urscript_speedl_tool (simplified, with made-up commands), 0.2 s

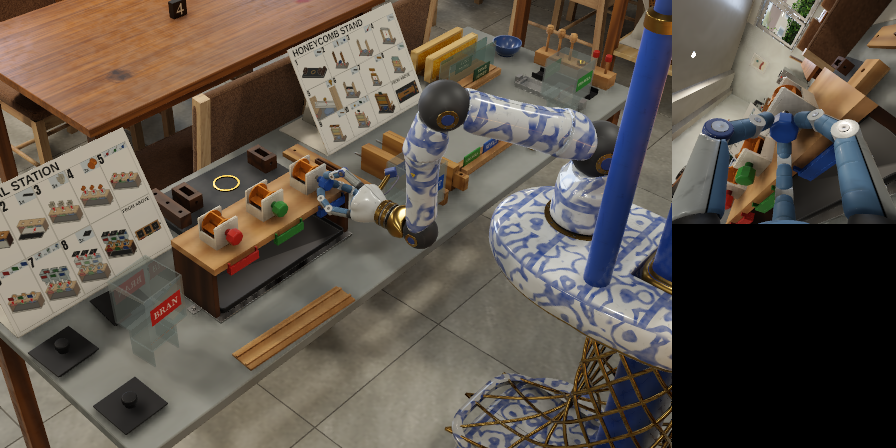R -3 1157 1616, -78 -4 62, -1 100 4, 26, tips 0 -21 145, 18 11 146, -19 11 146. Base. Camera 1342, 1 62 79, 100 -1 0

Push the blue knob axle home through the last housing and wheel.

speedl(in_tool([0.001, 0.003, 0.025, 0.00, 0.00, 0.00]), a=5)
rq_move(234)
set_thumb([0.000, 0.000, 0.000])
set_index([0.000, 0.000, 0.000])
set_middle([0.000, 0.000, 0.000])
set_base([0.000, 0.000, 0.00])
